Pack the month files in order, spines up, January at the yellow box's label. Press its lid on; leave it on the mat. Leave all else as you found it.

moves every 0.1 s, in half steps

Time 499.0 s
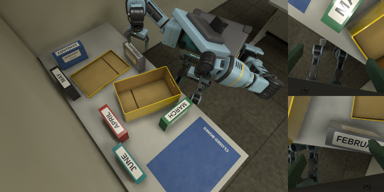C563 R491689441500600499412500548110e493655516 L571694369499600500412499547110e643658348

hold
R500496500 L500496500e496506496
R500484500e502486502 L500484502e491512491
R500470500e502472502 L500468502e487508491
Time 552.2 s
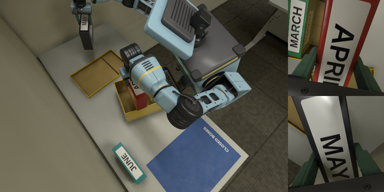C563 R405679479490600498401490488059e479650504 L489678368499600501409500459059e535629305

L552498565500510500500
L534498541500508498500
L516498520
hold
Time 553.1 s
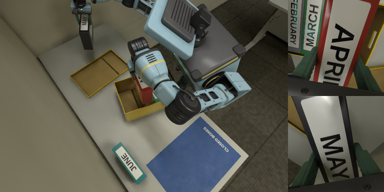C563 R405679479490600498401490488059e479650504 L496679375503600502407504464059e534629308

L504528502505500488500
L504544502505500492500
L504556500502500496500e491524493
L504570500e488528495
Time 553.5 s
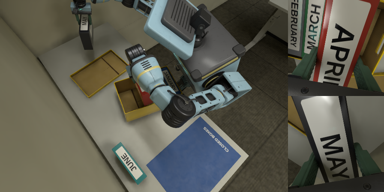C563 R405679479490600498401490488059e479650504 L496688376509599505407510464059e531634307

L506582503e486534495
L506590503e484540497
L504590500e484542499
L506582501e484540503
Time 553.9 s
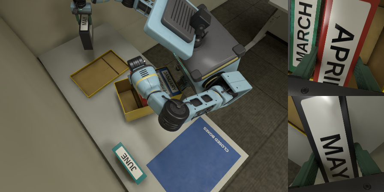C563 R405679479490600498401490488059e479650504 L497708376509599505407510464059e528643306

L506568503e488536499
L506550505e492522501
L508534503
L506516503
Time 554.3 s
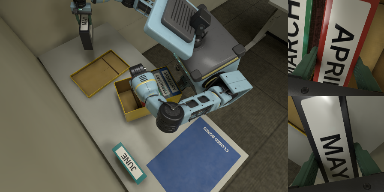C563 R405679479490600498401490488059e479650504 L498721377509599505407510464059e526649307

L506512501
hold
hold
hold
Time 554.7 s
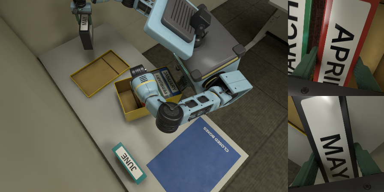C563 R405679479490600498401490488059e479650504 L498723377509599505407510464059e525650307

L500500500500500498510
L500500500500500498506
L502500500500500500500
hold
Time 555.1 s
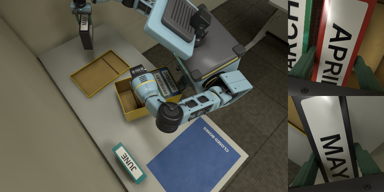C563 R405679479490600498401490488059e479650504 L498723377510599505407511464065e525650307

hold
hold
R513496487 L498494498
R531496469500498500500 L498484498
R555496443500494498500 L498470500
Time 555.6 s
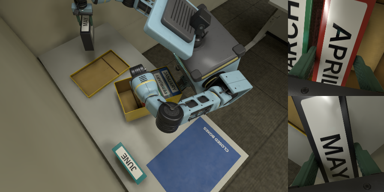C563 R408679476490599499401490487059e480650506 L498721377510599505407511464065e525649307

R575496422500494496500 L498458498
R588498412500494496500e507498511 L501442492
R593498408500492496500e506492505 L508434483
R593496406500492496500e499492494 L516442457500500502500
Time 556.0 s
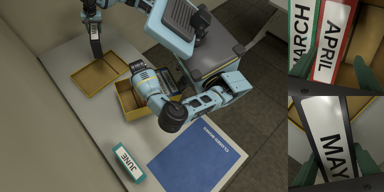C563 R426679457492600499402492482059e482650509 L498709375509599505407511464065e528643305

R593496404500492496500e491490483 L523458428498500504500
R593496402500492496500e488484475 L525474402498500504500
R595498404500492496500 L529488384498500504500
R593498404500492496500 L531496378498500504500
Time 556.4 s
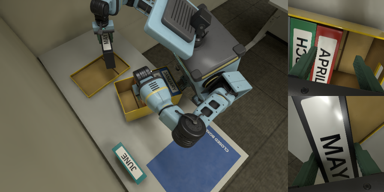C563 R446679436495600499403495476059e479648503 L504703355506600504407507464065e542641289

R593496404500492496500 L531494378497500506500e595510422
R593498404500492496500e480472436 L529496376497500506500e599514431
R593498404500492498500e481468426 L529496378497500506500e602520439
R593496404500492498500e481468416 L531494382498500504500e599522451
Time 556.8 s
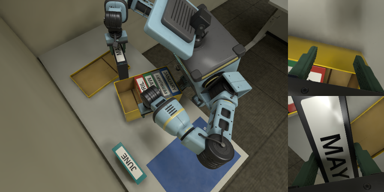C563 R466679415497600499404497471059e475643490 L510702328501600502407502464065e564645272

R593496404500494496500e484470408 L528496392498500504500e588524464
R589496408500494496500e491470405 L519496419e566516476
R582498415500492496500e496474407 L512498451498500502500
R562498437e501482428 L504498478
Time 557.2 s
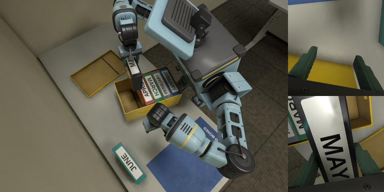C563 R485679395499600500406499466059e472637470 L514701309499600502407499464065e579648266

R540498459500498498500e502488452 L501500494
R518496480 L500500500498500500500
L500500502
hold
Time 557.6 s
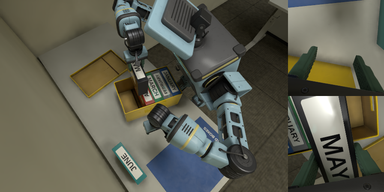C563 R490679389500600500406500465059e472635463 L514701309499600501407499464065e579648266

hold
R497498490500498498500
R492500477500498496500
R483502460503500494500
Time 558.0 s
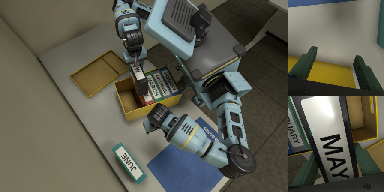C563 R489679387502600500407501464059e472636461 L514701309499600501407499464065e579648266

R477502446503500492500
R476504438503500490500
R477508440503500490500
R482518452503500494500
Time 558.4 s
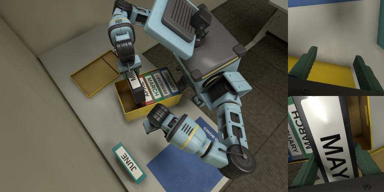C563 R484681374509600503407509464059e472639448 L514701309499600501407499464065e579648266

R489528469502500496500e503510470
R495544486
R500558496
R504574500
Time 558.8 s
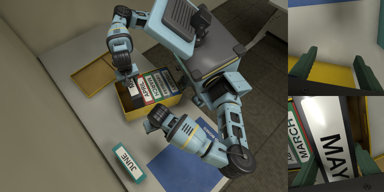C563 R482691370510599504407511464059e471643444 L514701309499600501407499464065e579648266

R504582502
R504588502e490538501
R504588502
R506576503
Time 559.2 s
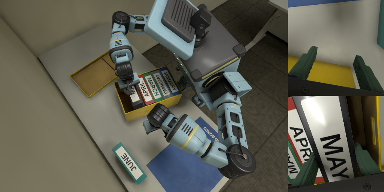C563 R483710370510599504407511464059e469653445 L514701309499600501407499464065e579648266

R506564503
R506546503
R506530503
R504516502
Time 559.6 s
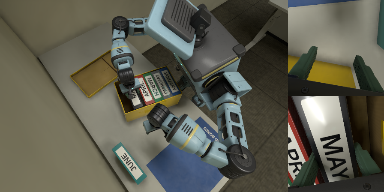C563 R484722370510599504407511464059e468659444 L514701309499600501407499464065e579648266

R504508500 L500500500
R504504500
R502500500
hold
hold
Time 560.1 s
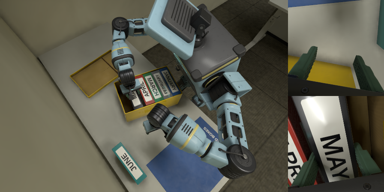C563 R484723370510599504407510464059e468660444 L514701309499600501407499464065e579648266

R502500502500500498510
R502500502500500498506
hold
hold
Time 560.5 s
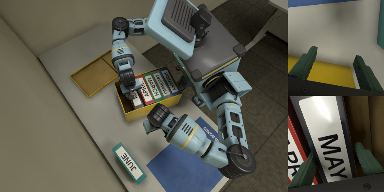C563 R485723371510599504407511464065e467660444 L514701309499600501407499464065e579648266

hold
hold
R498494500 L487500487500496500503
R498486498e502484498 L473502467500492500508
R496470498 L451504443500486500500
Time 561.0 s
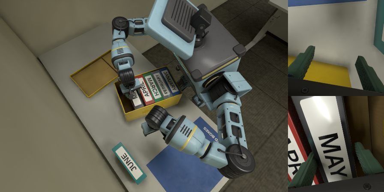C563 R485722371510599504407511465065e468659444 L511701305499600501408499461073e578649266

R496456498 L433506422500480500507
R498442500 L422506409500476500500
R502434502 L418508402498476500506e455500514
R504444502 L420506404498476500500
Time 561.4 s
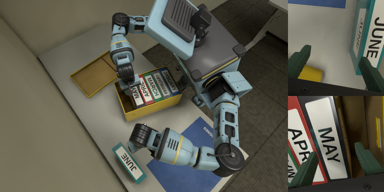C563 R484710371511599503407511465065e468653445 L495703287499600501416500446086e570650268

R502462502 L426504413498478500500
R502480500 L444506435498482502500
L464504459498488502500
L484500480
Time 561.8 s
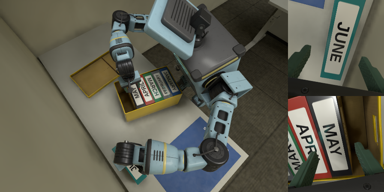C563 R485704371511599504407511464065e469650445 L482704272499600501424500435086e560651273

L494498495500500502503
hold
L500500500
hold
hold
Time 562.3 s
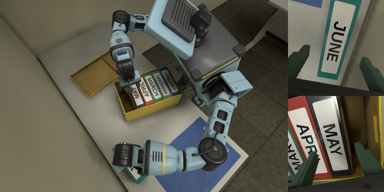C563 R485704371511599504407511464065e469650445 L482704272499600501424499435089e559652273

L500520500500500500497
L500542500
L500562498498500498491
L500570498498500498485
